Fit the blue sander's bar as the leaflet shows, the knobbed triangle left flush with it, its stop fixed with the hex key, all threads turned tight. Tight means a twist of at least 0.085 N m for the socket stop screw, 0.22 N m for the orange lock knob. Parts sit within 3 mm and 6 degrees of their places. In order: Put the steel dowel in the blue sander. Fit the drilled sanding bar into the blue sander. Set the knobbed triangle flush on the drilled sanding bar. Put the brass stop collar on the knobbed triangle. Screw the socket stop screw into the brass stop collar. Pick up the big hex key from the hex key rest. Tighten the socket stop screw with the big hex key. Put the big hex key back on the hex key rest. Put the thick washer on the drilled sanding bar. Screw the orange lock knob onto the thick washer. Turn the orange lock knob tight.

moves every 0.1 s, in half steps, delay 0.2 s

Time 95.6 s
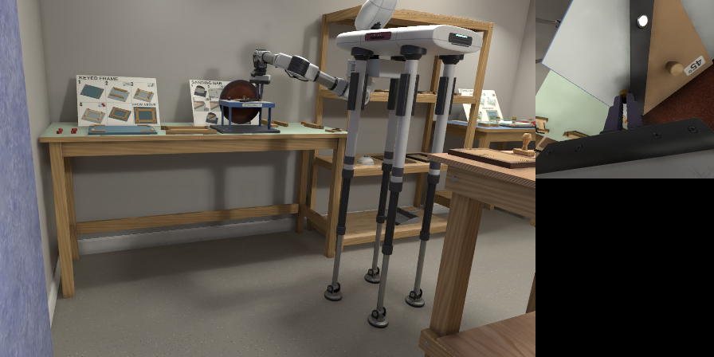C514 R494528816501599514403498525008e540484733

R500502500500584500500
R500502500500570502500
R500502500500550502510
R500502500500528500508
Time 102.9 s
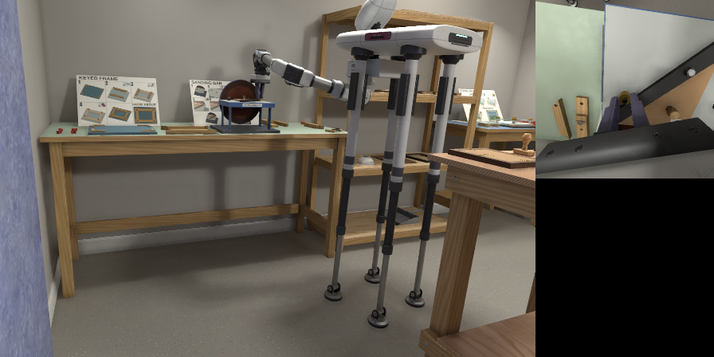C514 R494528816500600500426500433020e535493740

R542446506500514502500
R573454509498522502500
R603470512496528502500
R621486516496536502500
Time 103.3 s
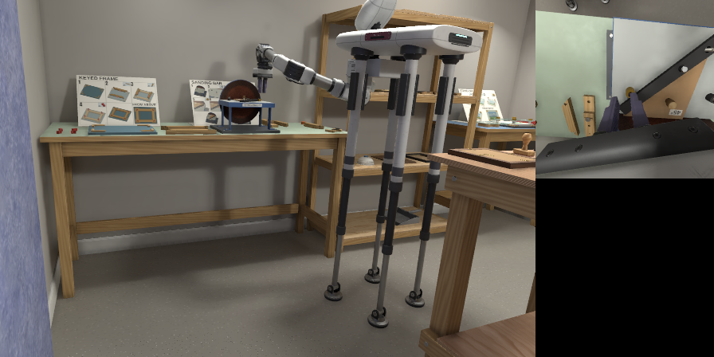C514 R499518817499600500422499437020e537488740

R627500516494540501500
R629512517494544501500e502494502
R631518517494548501500e499496512
R631522517492552501500e495498526
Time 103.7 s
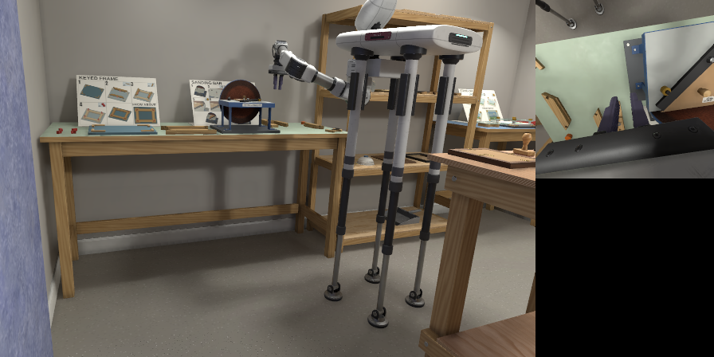C514 R523515820496600497409495458020e538485738

R629528517490552499500e492500539
R627534516490552499500e491500551
R627536516490554499500e490500563
R627540516490552499500e493498576
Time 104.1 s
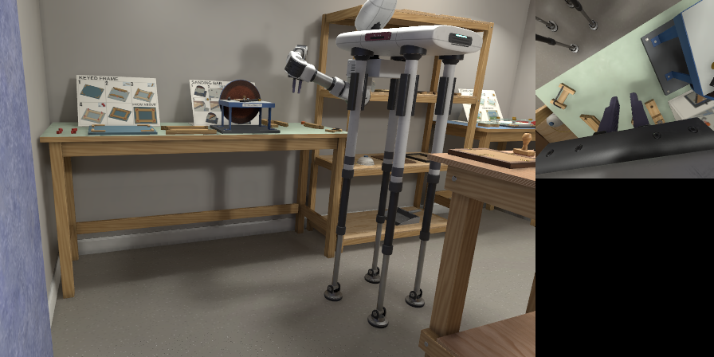C514 R550519824493599493400492494020e538484743

R625546516490550497500e495500588
R623552516490548497500e500502599
R621556516490546497500e507502609
R615564515490542497500
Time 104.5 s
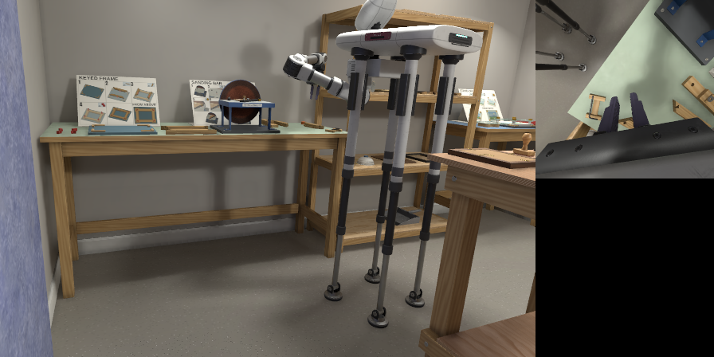C514 R573526827489599489404493527020e536484758

R607572515492536497500
R587580513494530497500
R564580508494522497500
R534566505496514498500
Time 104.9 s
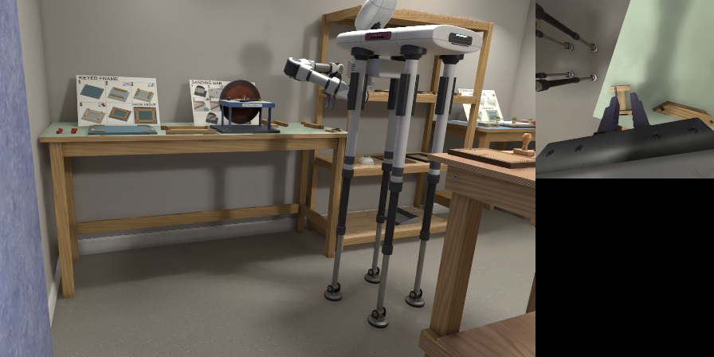C514 R600541831486598486419497559020e539485782

R514546501
R504524500
hold
hold
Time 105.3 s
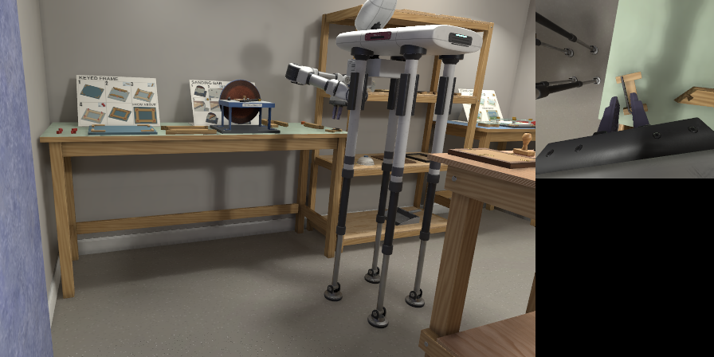C514 R609555832485598484427500568020e541491794

hold
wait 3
R504510502
R507522507
R513538511500502500500e508510523
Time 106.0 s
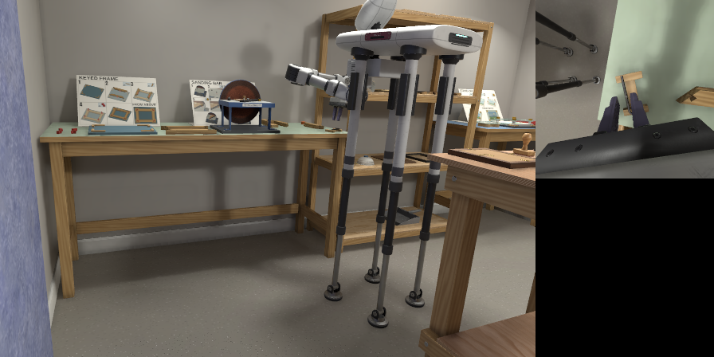C514 R609556832486598485427500568020e541491795

R515546514
R511546511
R507540507
R504532502
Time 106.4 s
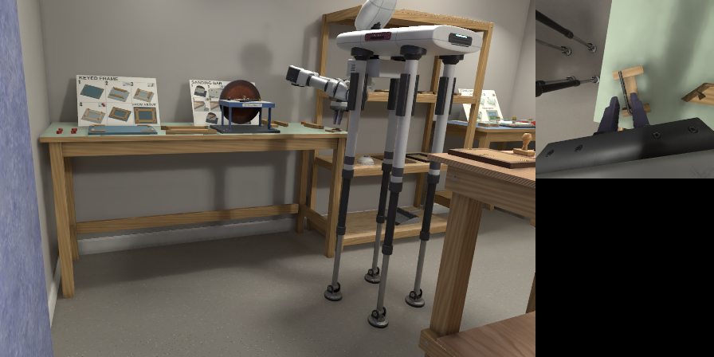C514 R611563834486598485427500568020e543494799

R502524502
R502514502
hold
hold
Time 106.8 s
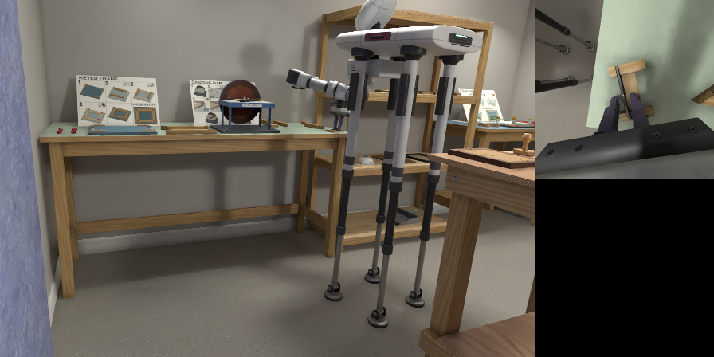C514 R612570835486598485427500569020e543497802

hold
R500500500500500500480
hold
hold
hold
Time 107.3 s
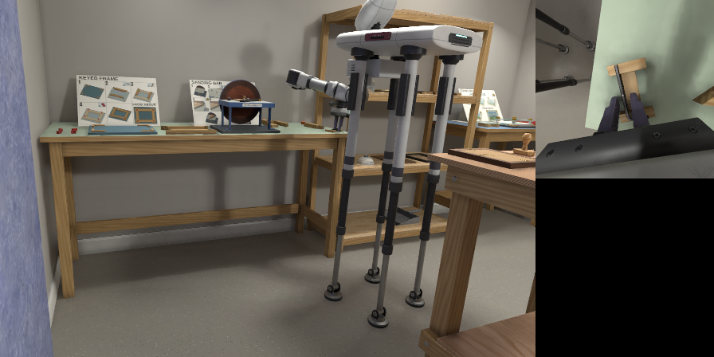C514 R612571835486598485427500569020e543497802

hold
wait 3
R496484496
R493464493
R485444488504494504500
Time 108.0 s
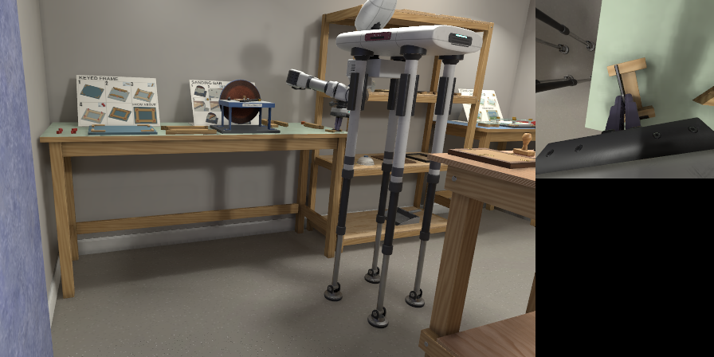C514 R612571835486598485427500569005e543498802

R473428485507488509500
R451412483515478515500
R430402481520470522500
R411402481528464527500
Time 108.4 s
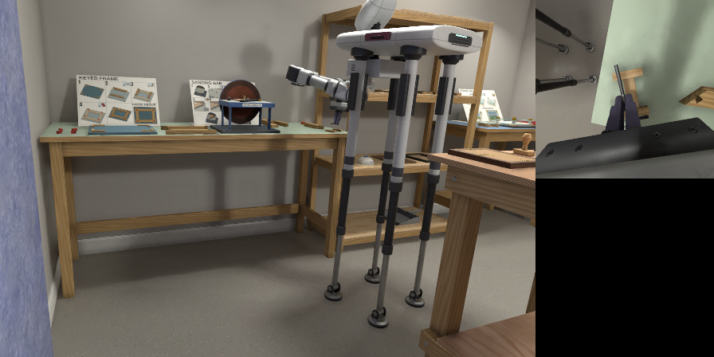C514 R609560833483598487424496565005e542491796

R399406482533458529500
R389412483539454532500
R385416485543452530500
R385424487547452529500
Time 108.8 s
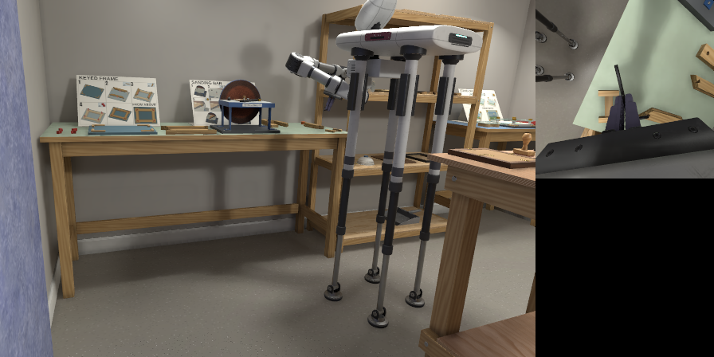C514 R592539829468595500414471541005e540477774

R383428487552452527500
R383432488556456526500
R383436488560458524500
R383440488562462520500
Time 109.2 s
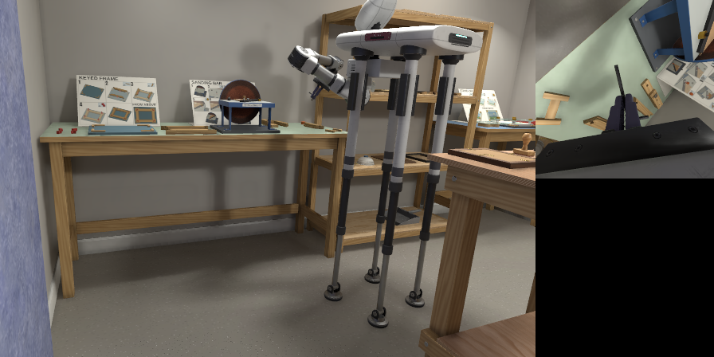C514 R567523826446583515416446495005e542473747

R381442488565466518500
R375444488565468516500
R371448487567472515500
R369454487565476512500
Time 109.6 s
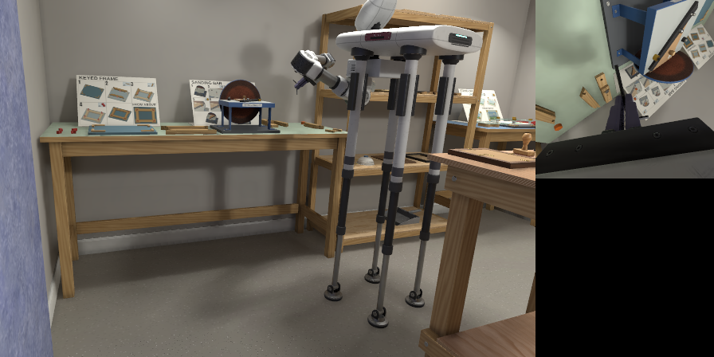C514 R545511823430566528430446454005e545481725

R367462485563480510500e501606448
R369476485557486510500
R379496488550490507500
R406520491538494506500
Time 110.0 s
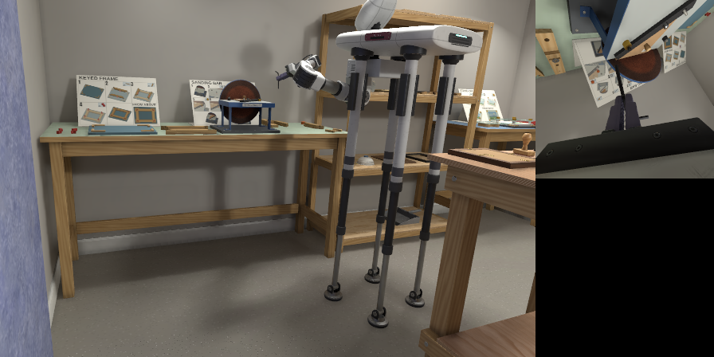C514 R515499819417539539449474418005e546499711

R434540496528496505500
R466546501518498504500
R486540503
R498524502
